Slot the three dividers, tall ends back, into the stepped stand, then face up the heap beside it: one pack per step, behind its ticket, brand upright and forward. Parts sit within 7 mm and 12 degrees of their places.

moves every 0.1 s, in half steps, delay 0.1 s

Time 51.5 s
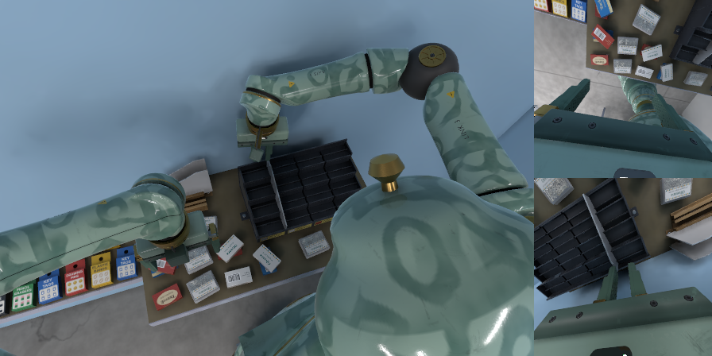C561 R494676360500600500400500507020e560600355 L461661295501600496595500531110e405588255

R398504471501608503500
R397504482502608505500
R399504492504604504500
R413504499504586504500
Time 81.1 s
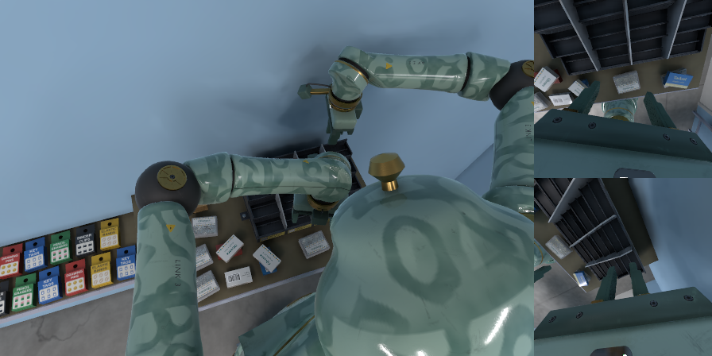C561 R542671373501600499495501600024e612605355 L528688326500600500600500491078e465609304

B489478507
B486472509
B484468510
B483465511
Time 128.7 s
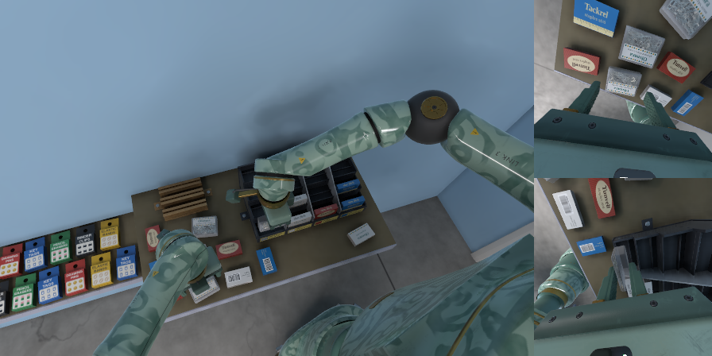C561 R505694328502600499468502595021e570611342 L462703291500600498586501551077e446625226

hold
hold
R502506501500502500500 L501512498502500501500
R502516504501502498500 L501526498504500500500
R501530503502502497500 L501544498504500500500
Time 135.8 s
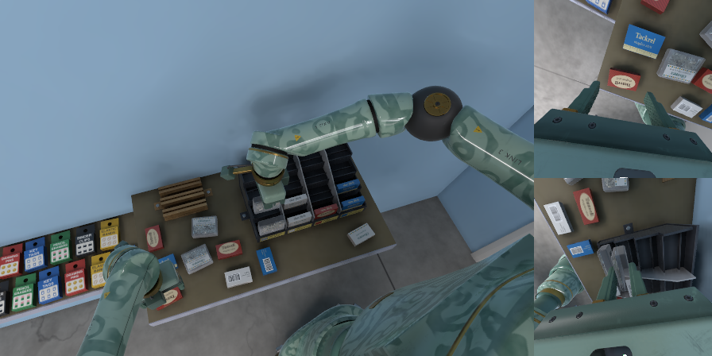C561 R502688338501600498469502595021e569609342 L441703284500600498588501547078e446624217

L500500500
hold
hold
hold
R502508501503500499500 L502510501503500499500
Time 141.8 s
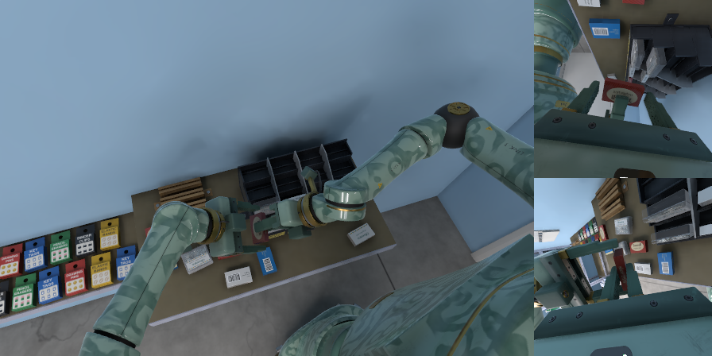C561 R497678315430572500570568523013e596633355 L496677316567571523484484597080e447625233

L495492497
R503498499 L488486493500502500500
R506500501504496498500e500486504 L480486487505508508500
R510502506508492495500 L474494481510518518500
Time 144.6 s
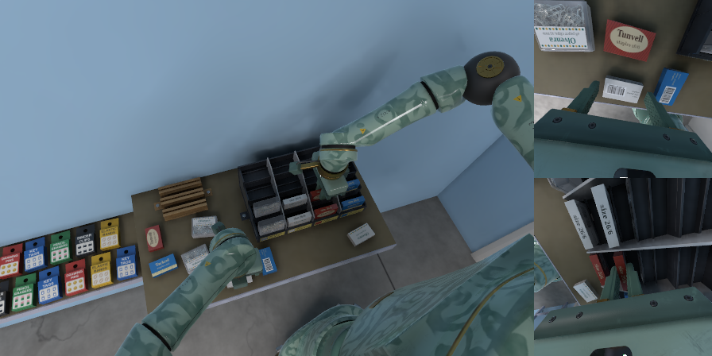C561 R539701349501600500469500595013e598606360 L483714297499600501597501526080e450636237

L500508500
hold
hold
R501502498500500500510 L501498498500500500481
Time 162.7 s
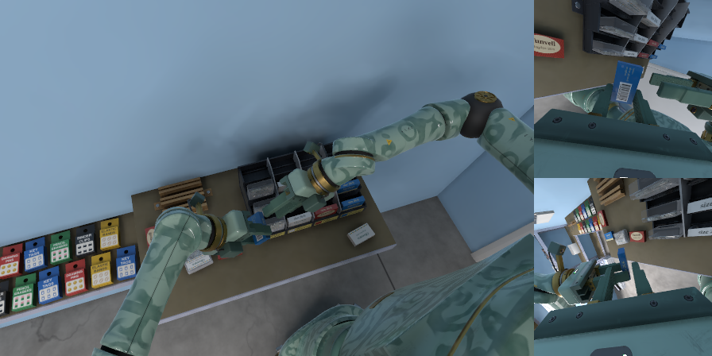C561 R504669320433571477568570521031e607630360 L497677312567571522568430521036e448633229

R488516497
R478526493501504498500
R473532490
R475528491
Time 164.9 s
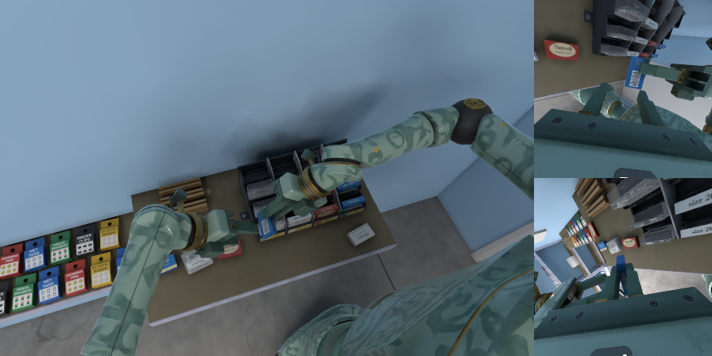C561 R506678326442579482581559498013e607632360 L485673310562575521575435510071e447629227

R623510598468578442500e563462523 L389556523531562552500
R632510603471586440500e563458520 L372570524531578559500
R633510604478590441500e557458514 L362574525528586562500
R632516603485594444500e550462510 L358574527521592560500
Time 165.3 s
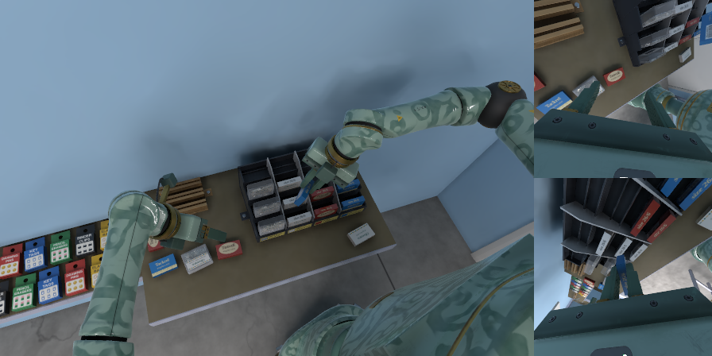C561 R533680347471595491577518439013e620624364 L459686315538592511584471455078e449632237

R624520596494590449500 L361570527514592558500
R602524578499574460500 L372564524505586553500
R576524556504554472500 L387554519499576544500
R542518531503530483500 L421538514497554531500
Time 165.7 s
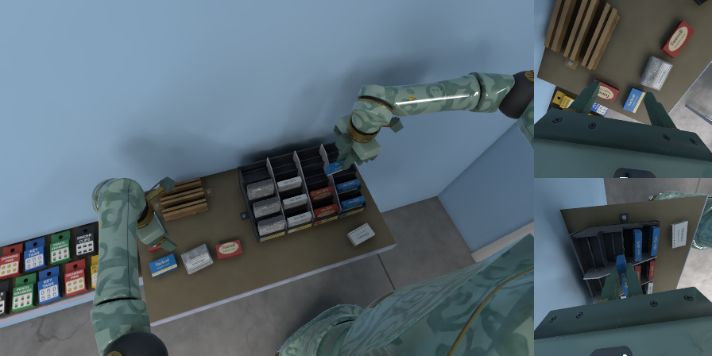C561 R554685364497600498537499407013e628620364 L432700320508600501545497411078e455636253

R518508513503512492500 L453522508497532520500
R505502503502504497500 L479508503500514512500
hold
L500500500
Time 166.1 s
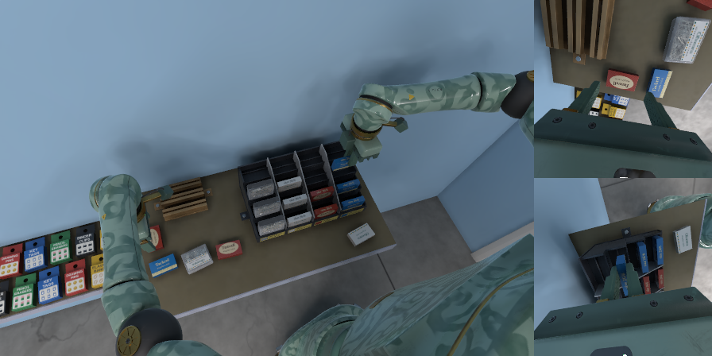C561 R556686366501600499531499405013e628620364 L426702321500600499532499405078e457636257

hold
hold
hold
R501508498 L502512501502498501500
R502518497 L503526502
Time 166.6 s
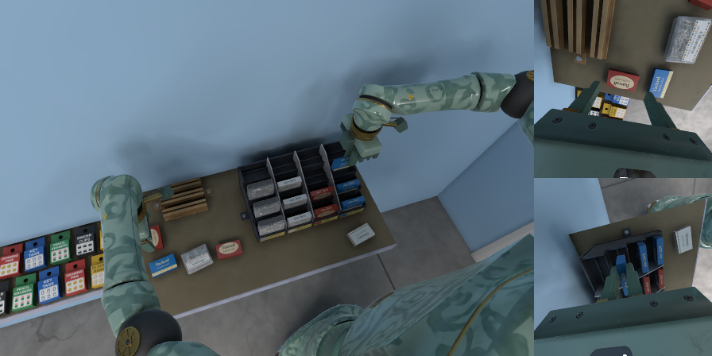C561 R556687366501600499532499405013e628620364 L426703321499600500532500405078e457637257

R502534497 L503544502503498499500
R501542498 L502552501503498499500
R500538500 L501548498
R499526497 L501532498
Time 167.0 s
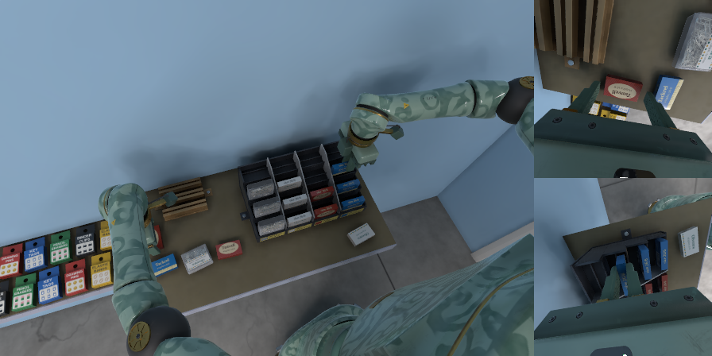C561 R556695366501600499532499405013e627625364 L427713321500600501533501406078e460641259

R501512498 L501516498
R501506498
hold
hold
hold
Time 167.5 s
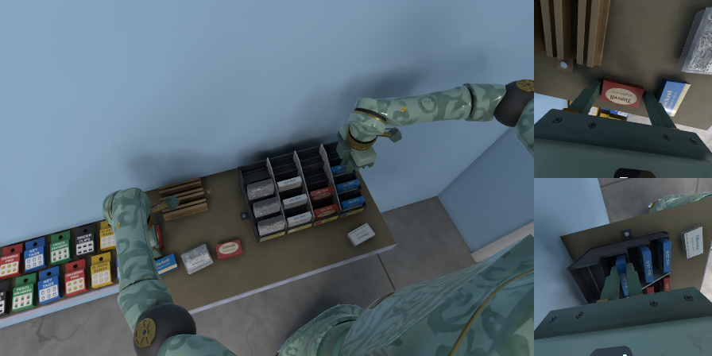C561 R556695366501600499532499405013e627625364 L427716321499600501533501406078e461642259

hold
L499500502
hold
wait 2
R501506498500500500510 L500500500500500500483
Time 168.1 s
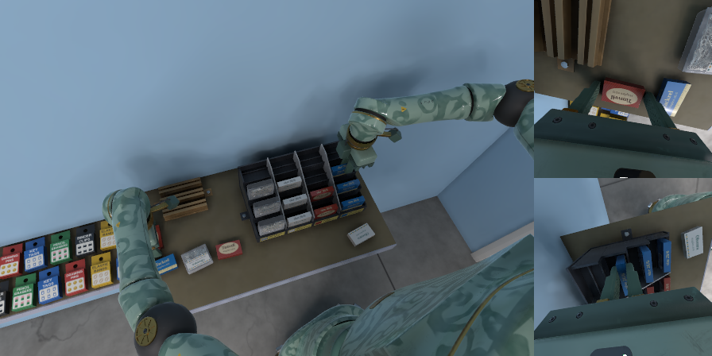C561 R556695366501600499532499405013e627625364 L427716321499600501533501406078e461642260

hold
R501504498
hold
R501496498 L501496498
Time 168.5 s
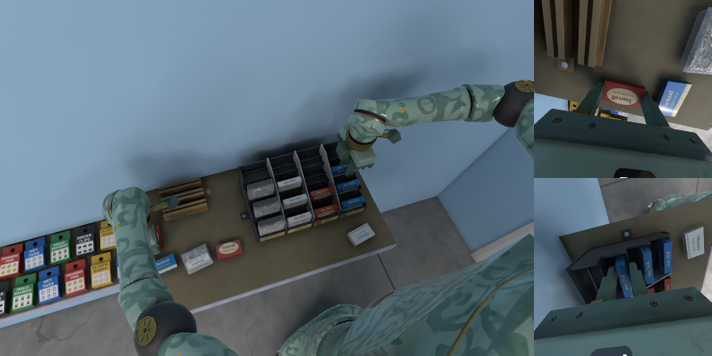C561 R556696365501600499532499405023e627626364 L427716321499600501533501406063e461642260

R501488498 L501488498500500500497
R501476498 L501478498
R498462496499498502500 L503466499500496500500
R492456490500494504509 L510458499502488497500
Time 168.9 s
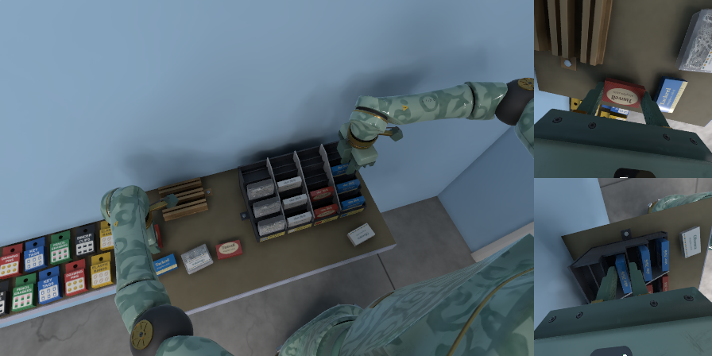C561 R556692365500600499532499405023e627623364 L427712321499600501534501406063e460641258

R470460472502478513500 L523462498503472492500
R444468446506458525500 L538472495501454487500e483488475
R412470417512434538500 L558472494499434478500
R389468398518418547500 L572466493499416471500
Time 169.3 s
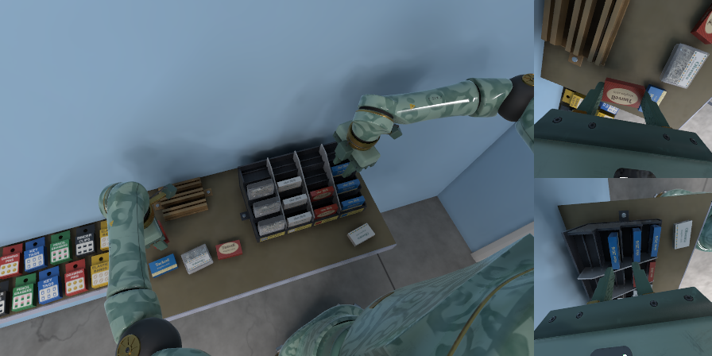C561 R545684355483599501557510419032e626623364 L434705321507600503562498422063e456638252

R380466386528412550500e451514495 L585462492495400466500
R378462382536410553500 L593460490488392462500
R378460382543412552500 L598458490480390457500
R385462386547416550500 L600456491475390454500
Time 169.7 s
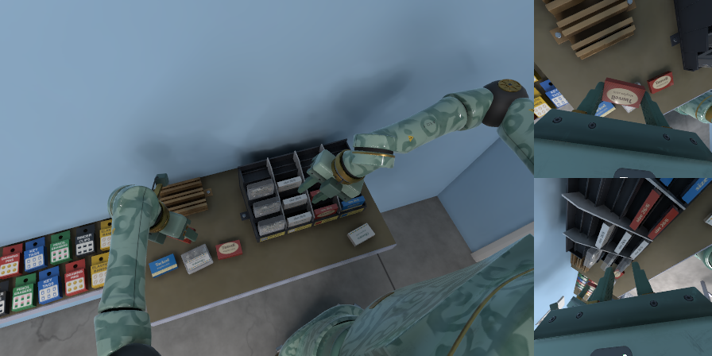C561 R519677331448585501583550475032e613626362 L453697319527596510596475487063e452636243

R405468406545432542500e431508483 L600456491468392452500
R429476428537452532500e446502485 L598456490464394452500
R460486459522474521500e469502490 L598454490457398452500
R483492482510488511500 L597452492452402449500
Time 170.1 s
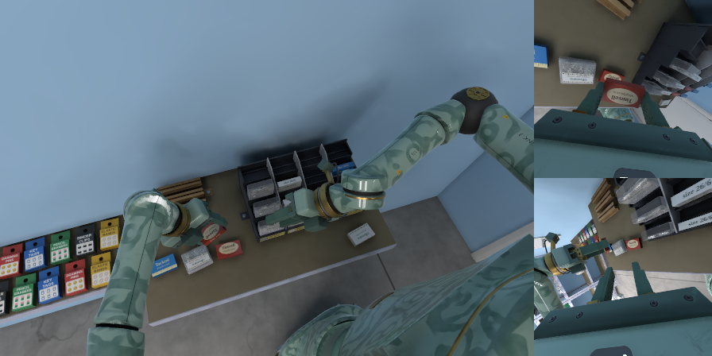C561 R504672315430571498569569520032e601627359 L474688317547587517563454563063e449633237

L591456493451410451500
L584460493451420453500
R500500500 L568466493459438460500
L553474495466454467500
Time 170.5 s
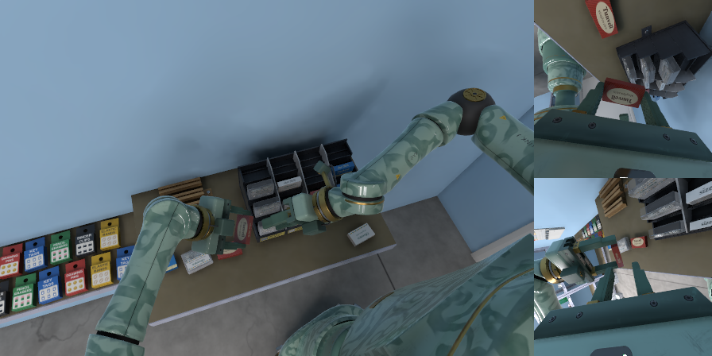C561 R503672315428570497568570521032e601627359 L491680316562576521502471596063e448630233

L534484498476470478500
L519490500487482487500
L510494499
hold
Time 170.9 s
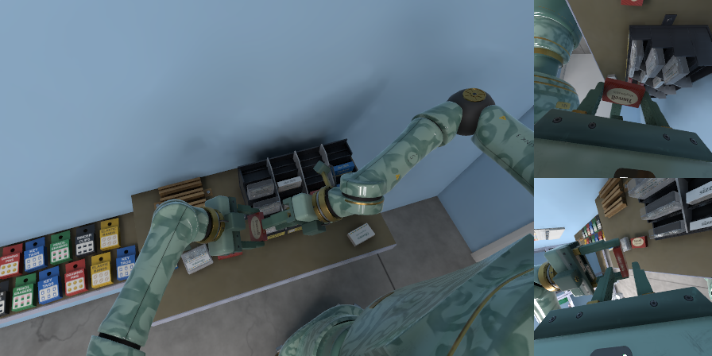C561 R503672315428570497568570521032e601627359 L496677316567571523484484597063e448630233

hold
hold
R490510501506500499500
R477520502509498496500
R471524501
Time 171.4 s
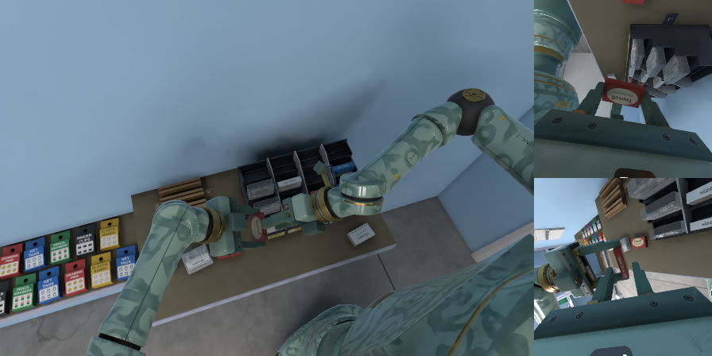C561 R502673315429570499568569523032e598627358 L496677316567571523484483597063e448630233

R474522500
R486516500
R497506501500500500479
hold
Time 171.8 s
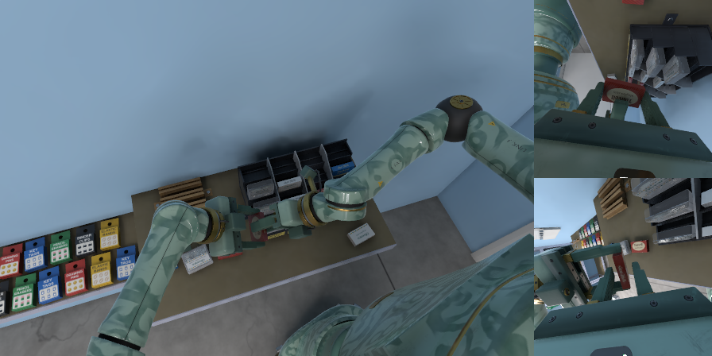C561 R497677315430571499569568525029e595629356 L496677316567571523484483597063e448630233

hold
hold
L498498499500500500517
R503498499500502500497
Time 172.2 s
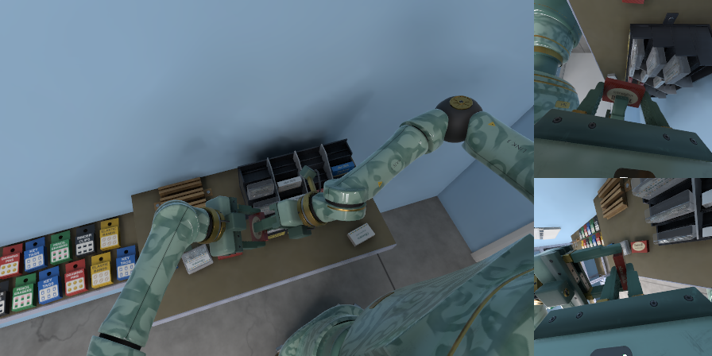C561 R497677315430571499569568525013e595629356 L496677316567571523484483597068e448630233

R501498498500500500497
R499498497500500500500
R500498500
L495492497
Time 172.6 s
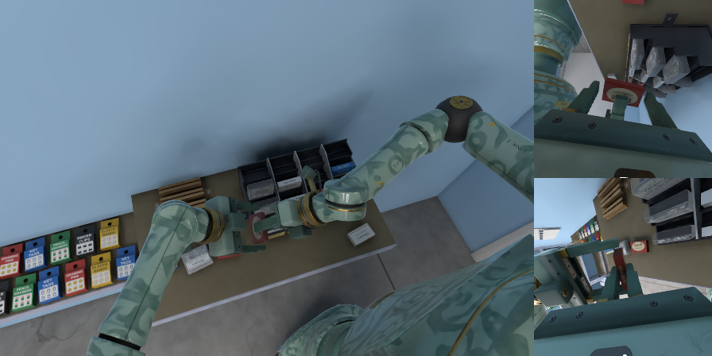C561 R497677315430571500569568525013e595629356 L496677316567571523484483597080e448630233

L487486494
R503500502504498498500 L479480492502502504500
R510500511508492495500 L476480492506508506471
R524498526520478487500 L483492494514520511500
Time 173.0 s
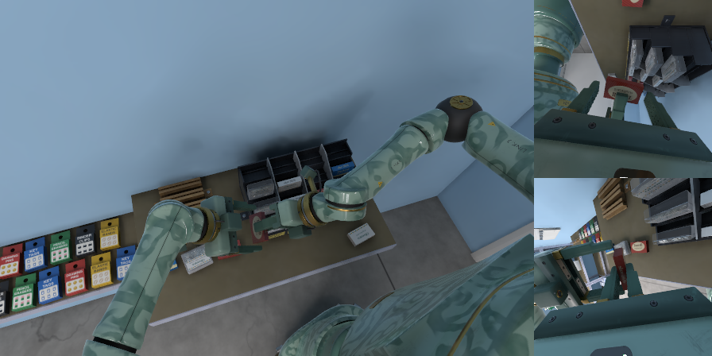C561 R498677316431572500569567527013e595628357 L493674314566572523486482597080e447628231

R540498546534464476500 L489510498523532519500
R557498564543448465500 L493522500535548531500
R569498578548432457500 L492530502542564538500e504506517
R575496584546420453500 L489536503548580544500
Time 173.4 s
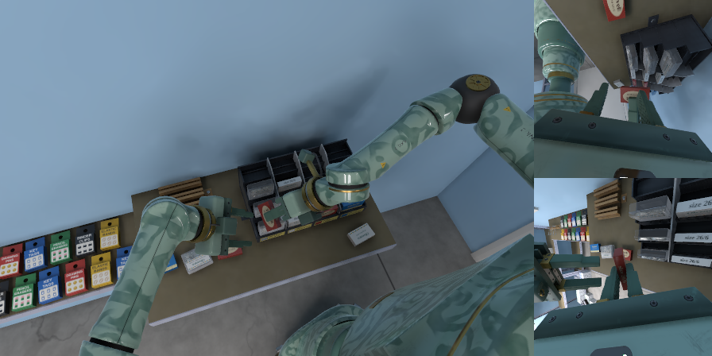C561 R507677327446584501566542562013e599609361 L490677314559578520518463591051e447629233

R577498588540416452500 L488538504549590547500
R578506586531410453500 L487540502545596545500
R575516584524408454500 L487540502539598543500
R568528575515414457500 L486540503535602543500
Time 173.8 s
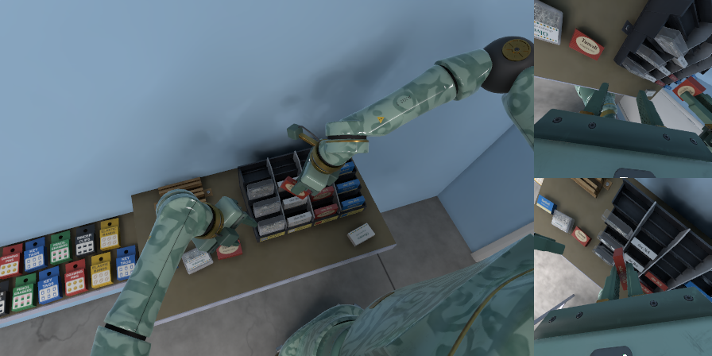C561 R523678345475597500521505598013e602596360 L487685315543589513579456542051e449633238

R560536566509422463500 L486540503531606541500
R545536549502442473500 L486540500525610539500
R529528530501464484500 L486538500519612538500
R513516513501484491500 L487536502512608533500
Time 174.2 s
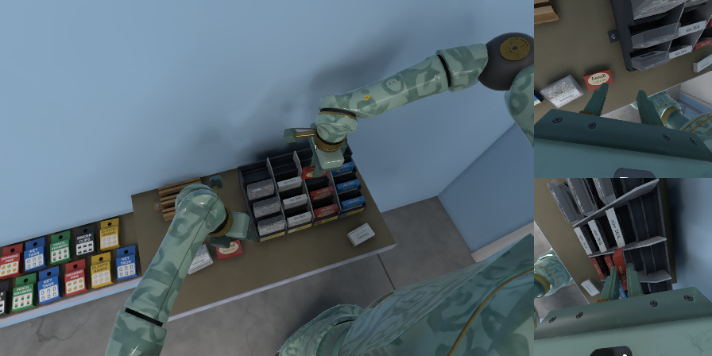C561 R534685358499600498472501596013e600597360 L484694315523597506591481462051e452637244

L487534502507602530500
L488530500504590524500
L490524501500574519500
L494514501499552513500
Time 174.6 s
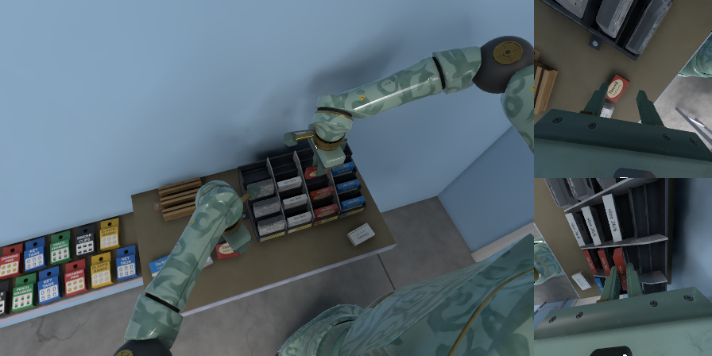C561 R535686359501600498468502595013e599597360 L481701316506600499545497411051e455641249

L497508501499532509500
L498504499500516504500
hold
hold
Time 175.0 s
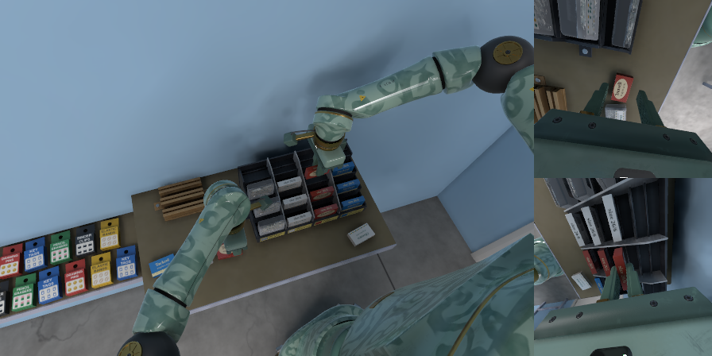C561 R535686359501600499468502595013e599597360 L480703316500600498526498403051e456641250

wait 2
R503504502503500499500 L501508498502500501500
R505510503504500498500 L500518496504500500500
R506520501502502497500 L499534494504500500500
R502528501 L498546496504500500500
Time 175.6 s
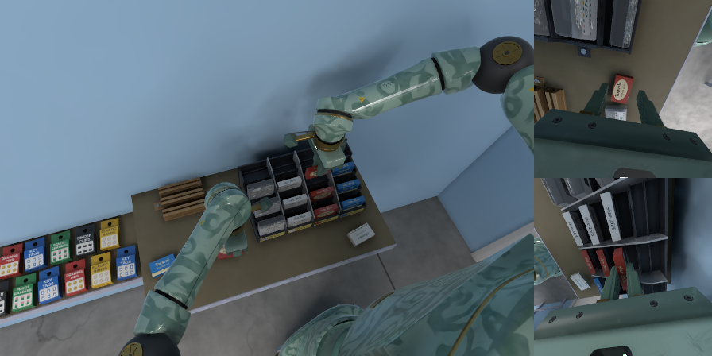C561 R536688359502600500468501595013e598598359 L480705315500600499526500403051e457643248

R502532501 L501550498
R502530501 L501542498
R501524498 L501524498502498501500
R501514498502500501500 L500510500
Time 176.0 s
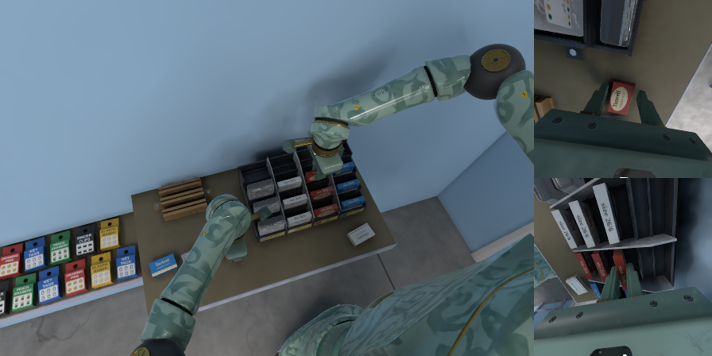C561 R536694360503600500469501595013e597603359 L480715315499600501526501403051e459648247

R501506498
hold
hold
R500500500500500500510 L501500498500500500483
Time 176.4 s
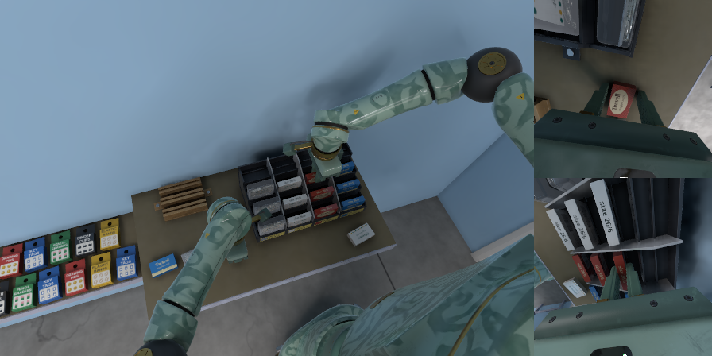C561 R536696360502600501469500595013e597603360 L480716315499600501526501404051e459648247

hold
hold
hold
R501494498 L500494500500500500497
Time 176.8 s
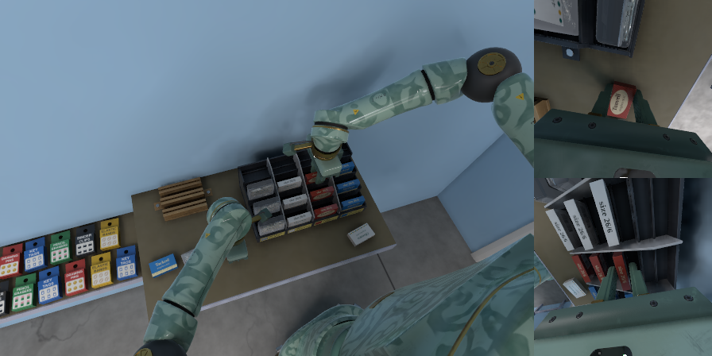C561 R536696360502600501469500595023e597603360 L480716315499600501526501404036e459648247

R501482498 L500484500
R501468498 L503468499501506498500
R499458497500502500500 L507454497504516493500
R491458488497514505509 L514444497508534484500
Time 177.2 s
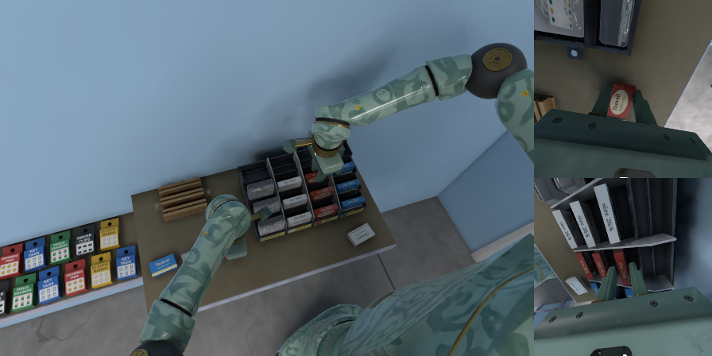C561 R536690359502600501470500595023e598599360 L481710315501600502521502402036e457645246

R477466472493532515500 L522440495513558475500
R461470452487554525500 L532438494525578468500
R446468431479574534500 L538436493534590465500
R437466419469588539500 L539432491543592465500
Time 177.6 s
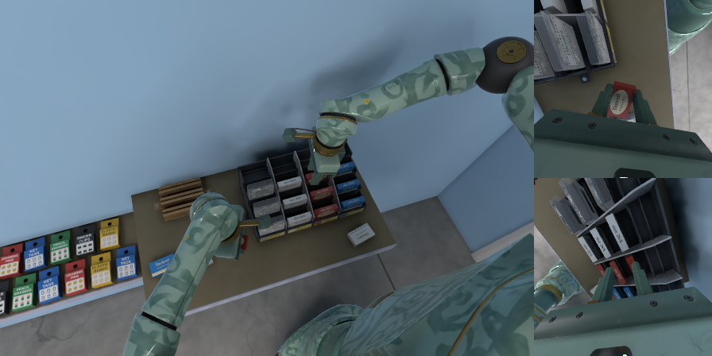C561 R528683350485599494506507600032e602599361 L487697314527596511472518406036e454643239

R432462416459594540500 L541430490552590466500
R431462415449592537500e516538508 L538430493558584470500
R432460413441588534500 L533434492562576472500
R437462419439578530500 L526446493553560479500
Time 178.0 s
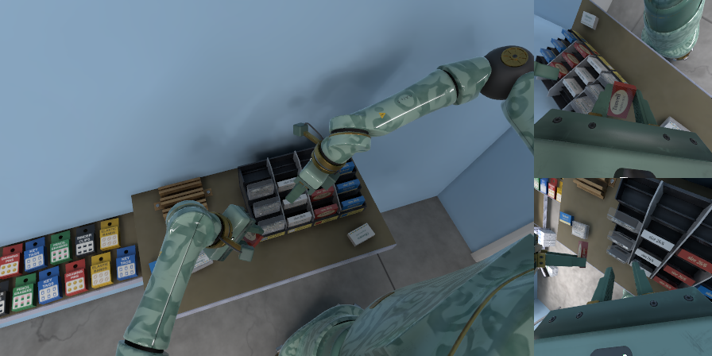C561 R514675332452586483558545567032e606607363 L495682312557580521434559453036e453645230

R446466431442566525500 L519464495539540487500
R461474450453548518500 L513480498521522492500
R477484469471528513500 L506490499509508496500
R490492486487512506500
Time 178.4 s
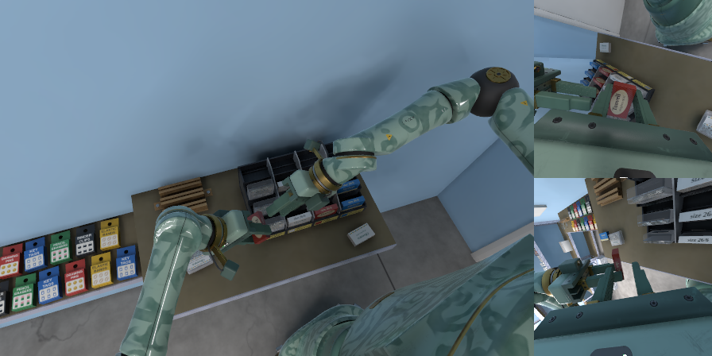C561 R505670321435572478568569525032e606618362 L497677312566571523432570479036e454647228

R496496495
R499500497499500502500
hold
hold
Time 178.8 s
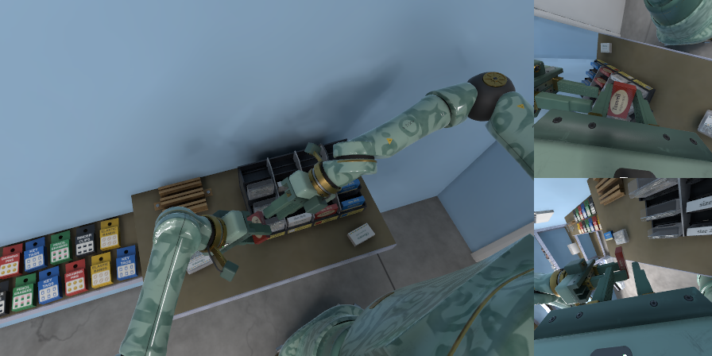C561 R504670320433571477567571522032e606619362 L497677312566571523432570479036e454647228

hold
R493504500
R482510498503500499500
R472522496504500500500
R468528494
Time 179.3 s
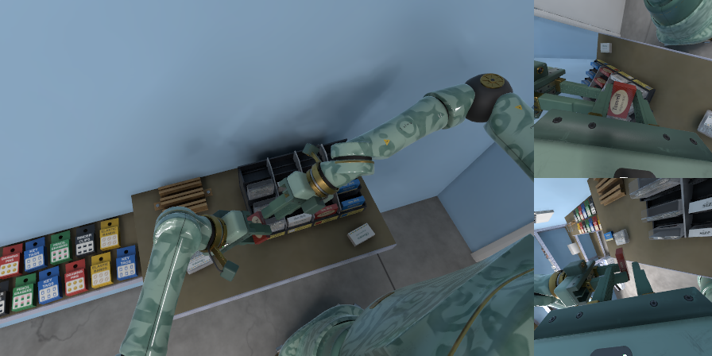C561 R502671320433571478567570523032e603621361 L497677312566571523432570479036e454646228

R474526493
R483518494
R490508496
R498502499500502500479
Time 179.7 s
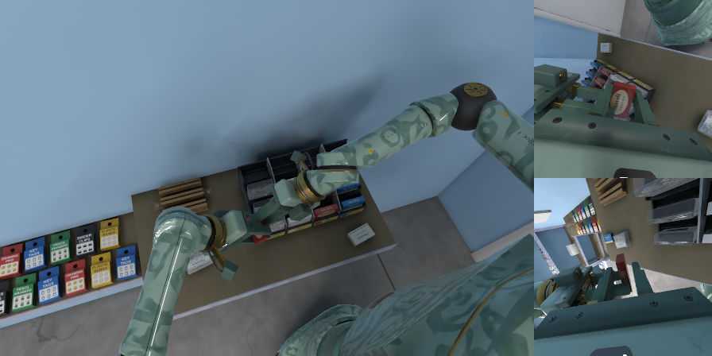C561 R496676319433571479567570524032e599624359 L497677312566571523432570479036e454647228

hold
hold
hold
R501498498500500500497 L500500500500500500517
R501498498500500500497
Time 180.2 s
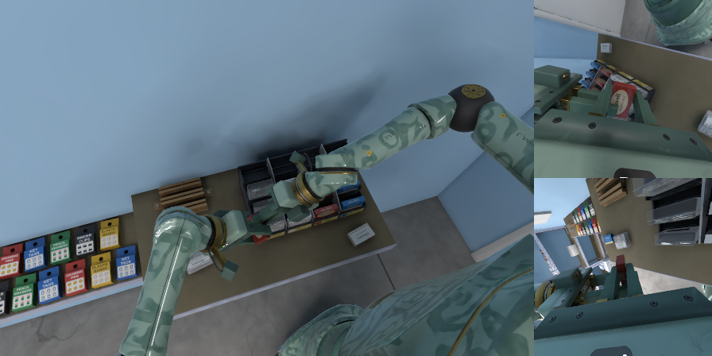C561 R496676319433571479567570523013e599624359 L497677312566571523432570479036e454647228

hold
hold
L501498498
L493492496
R502500501501498498500 L485482493
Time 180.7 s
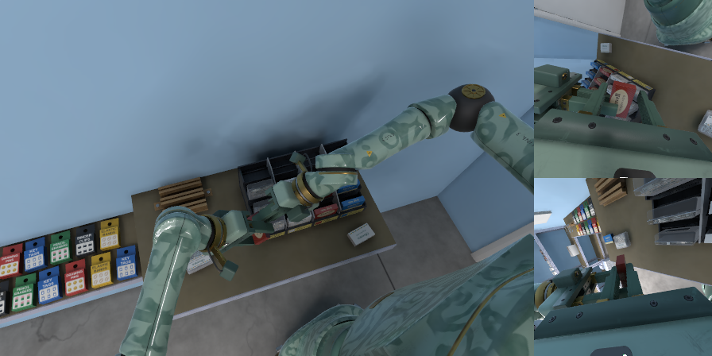C561 R496676319433571479567570523013e598624359 L497677312566571523432570479053e454646228

R504500505506496499500e498482503 L473472490
R510500514511490497500 L467468489497498501500
R524498536525474490500 L464484490487490502500
R540500560541456483500 L465504492475478506513
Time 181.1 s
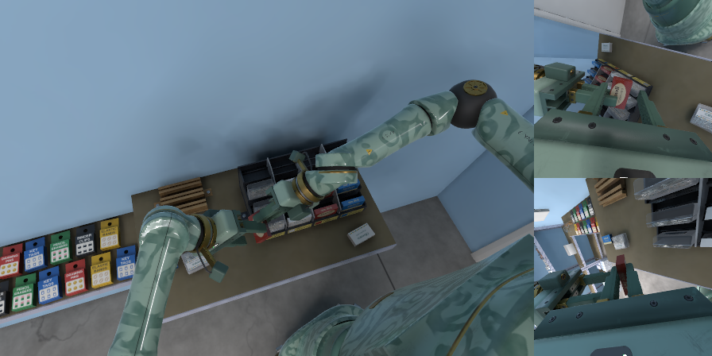C561 R498677321436574480567567531013e599618360 L491672310566572523432570477053e451642226

R554500583553438476500 L455530493459460512500
R563500596557426472500 L445548494447442517500
R565496599554418470500 L438558494442428521500
R566498598546416467500 L433560494443422523500
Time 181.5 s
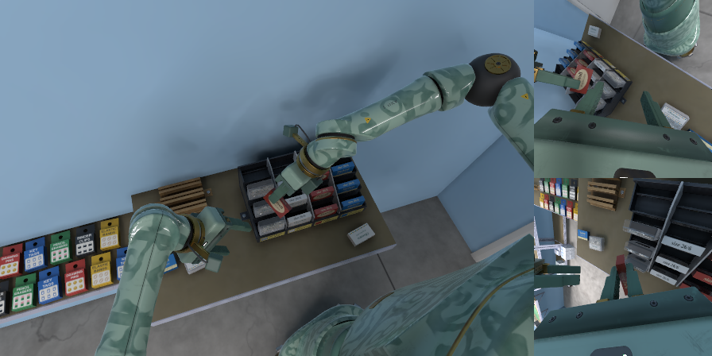C561 R510677339458590486549535580013e600602361 L481679308552584518442550436066e449637227

R568502599539412463500 L429562493448414527500
R569508602533408462500 L427564492450406530500
R560512589526418466500 L427564492458404533500
R547518569518436471500 L429560493466406535500
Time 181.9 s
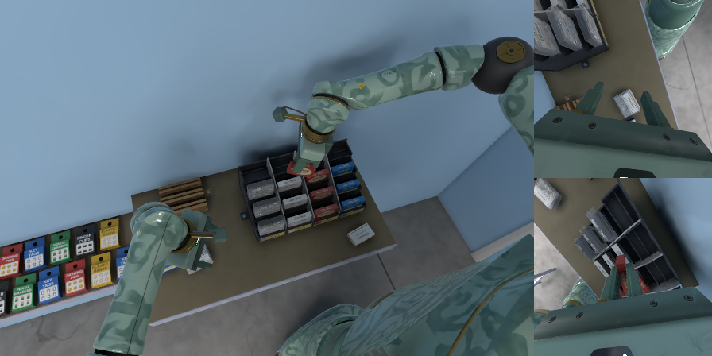C561 R523677360488599494493505600013e597596359 L465692307524597508492510401066e449635231

R529516544510460480500 L440550494475420532500
R513510520504482490500 L455534496487442525500
R506504506502494497500 L476520497495464516500
L489508498497484508500
